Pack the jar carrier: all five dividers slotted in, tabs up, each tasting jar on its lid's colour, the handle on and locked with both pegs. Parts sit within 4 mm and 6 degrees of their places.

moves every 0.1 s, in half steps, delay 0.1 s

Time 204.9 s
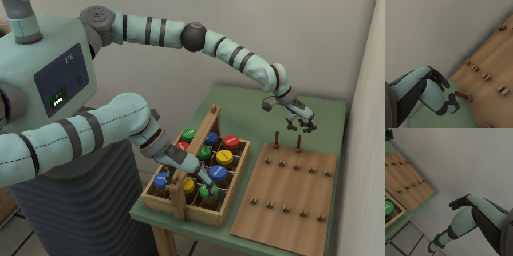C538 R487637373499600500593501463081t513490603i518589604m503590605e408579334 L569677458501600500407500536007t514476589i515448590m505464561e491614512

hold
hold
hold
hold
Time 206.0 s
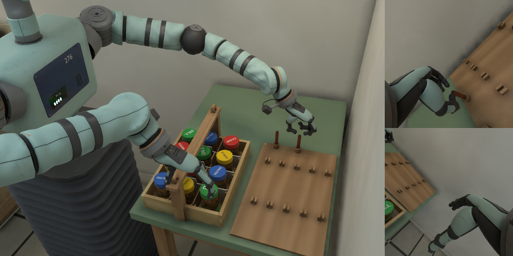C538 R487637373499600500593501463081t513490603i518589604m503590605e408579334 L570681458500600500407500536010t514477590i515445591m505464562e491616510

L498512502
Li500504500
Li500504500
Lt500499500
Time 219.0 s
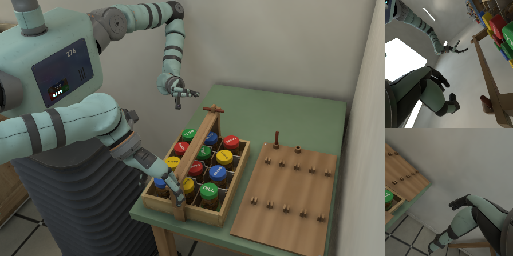C538 R472637370500600500586501449081t513490603i518589604m503590605e388579344 L490646474584492446550550571010t515477591i515445592m505463562e471616574

hold
L508494470500494512500
L518492440502488524500
L525498422502488530500
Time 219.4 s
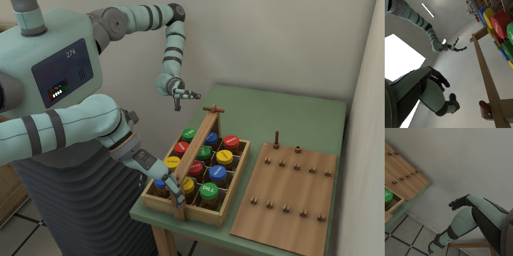C538 R472637370499600500586501449081t513490603i518589604m503590605e388579343 L492645469586498449544553573010t515477591i515445592m505463562e472618573

L529506414502486534500
L529510418504486534500e528560432
L529512428504486534500e528544432
L532512446504486536500
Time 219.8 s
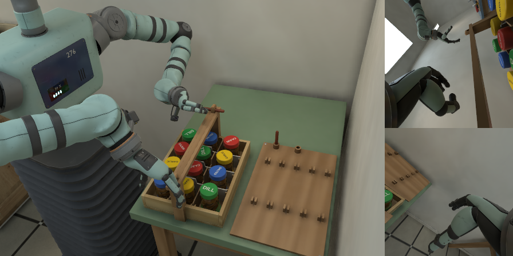C538 R472637370499600500586501449081t513490603i518589604m503590605e389579344 L499648451589520459522560577010t515477591i515445592m505463562e477631560

L536510464504484536500
L538512478504484536500
L542512486504486536500
L544512496502484534500
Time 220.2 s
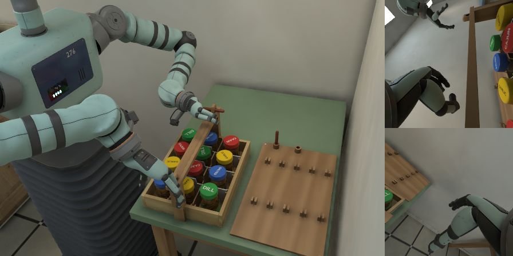C538 R472637370499600500586501449081t513490603i518589604m503590605e388579344 L508653444584545470496560580010t515477591i515445592m505463562e481637550

L546512502502484534500e518486484
L546510508504484534500
L546510512504484534500
L548512516502486536500
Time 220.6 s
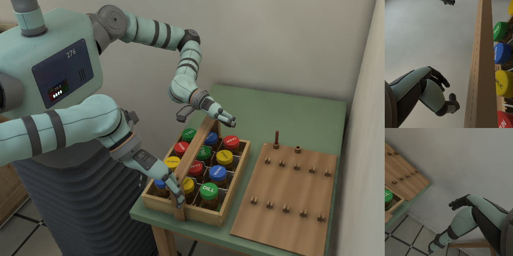C538 R472637370499600500586501449081t513490603i518589604m503590605e388579343 L518656445572566480471554579010t515477591i515445592m505463562e484634547

L548512522502486536500
L550512526504484534500
L550514526504484534500
L550514526504484534500e518460496
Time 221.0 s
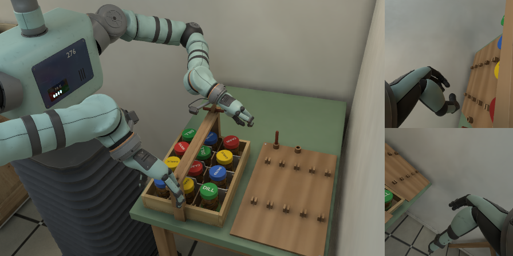C538 R472637370500600500586501449081t513490603i518589604m503590605e388579343 L529661450553584489449542575010t515477591i515445592m505463562e487628547

L550514526502484534500
L552514528502484534500
L552514528504486534500
L550516528504486534500
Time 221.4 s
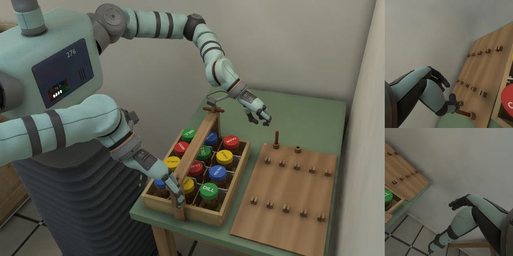C538 R472637370499600500586501449081t513490603i518589604m503590605e388579343 L540665456530595496431525569010t515477591i515445592m505463562e491620546

L550518528502484534500
L548524526502484532500
L542530522502486528500
L524532514502492518500
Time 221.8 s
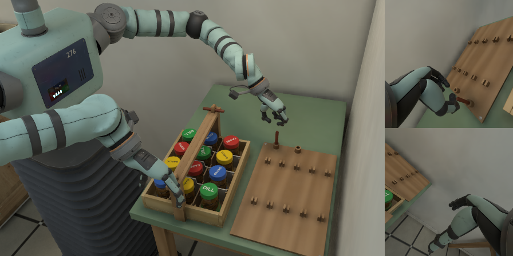C538 R472637370499600500586501449081t513490603i518589604m503590605e388579343 L551671463505600500420504560010t515477591i515445592m505463562e494616542

L504530506
L496516502
L496502500
hold
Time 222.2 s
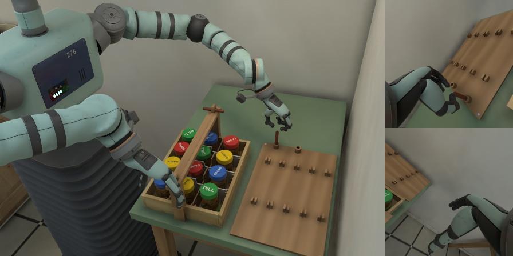C538 R472637370499600500586501449081t513490603i518589604m503590605e388579343 L553677464500600500419499558010t515477591i515445592m505463562e494618539

hold
hold
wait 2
L502498502
L504504502
